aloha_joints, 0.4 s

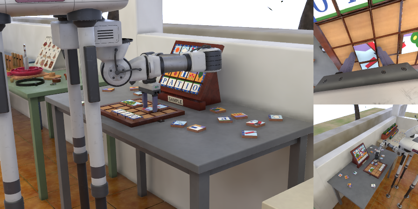R joints 11 92 -94 126 -91 85 -79, 480 306 32, 0 1 -100, -25 97 1, 65. Torso joints 595. Base. Camera -146 -1365 512, 36 90 -25, 93 -37 -3
[0.198, 1.609, -1.647, 2.206, -1.592, 1.476, -1.387, 0.59, 0.595, 0.000, 0.000, 0.000]

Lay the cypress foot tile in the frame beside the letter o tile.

[0.209, 1.623, -1.621, 2.215, -1.566, 1.488, -1.391, 0.56, 0.595, 0.000, 0.000, 0.000]
